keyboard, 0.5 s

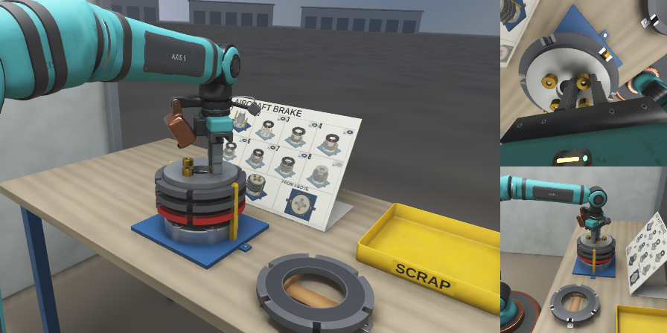R -67 305 807, 0 100 0, 34 0 -94, 25. Camera 482, 1 35 94, 100 -4 0

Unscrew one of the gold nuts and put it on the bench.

> a1 r1 w1 q5 x25
